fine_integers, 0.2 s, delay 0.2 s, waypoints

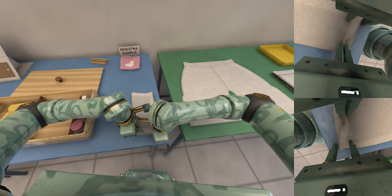R 326 -20 16, 9 7 -99, 98 18 10, 36. L 333 66 21, 4 -21 -98, -98 -17 0, 5. Base. Head 4 54. Camera 171 5 487, 59 4 -81, 7 -100 0
32598,-2041,1592,19868,23919,1720,3615,33254,6575,2149,22930,-19269,2508,544,0,0,0,691,9413

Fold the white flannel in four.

32843,-1931,1343,19744,23776,2096,2311,33279,6562,2068,22923,-19269,2502,718,10,-70,-2,671,9409
